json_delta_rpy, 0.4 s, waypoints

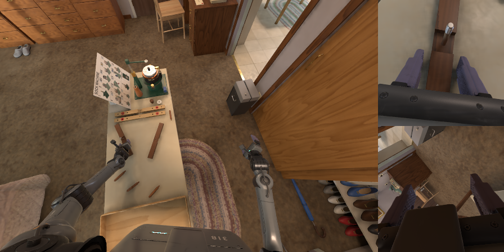R 437 -369 204, 72 -12 -69, -62 34 -71, 94. L 420 532 21, 54 40 -74, 59 -81 0, 56. Base. Camera 216 4 1012, 36 2 -93, 7 -100 0

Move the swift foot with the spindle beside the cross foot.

{"right": {"position": {"x": 0.2, "y": -0.2, "z": -0.3}}, "left": {"position": {"x": 0.3, "y": -0.1, "z": -0.1}, "grip": 0.17}, "base": {"forward": 0.0, "left": 0.1, "turn_left": 0.0}}
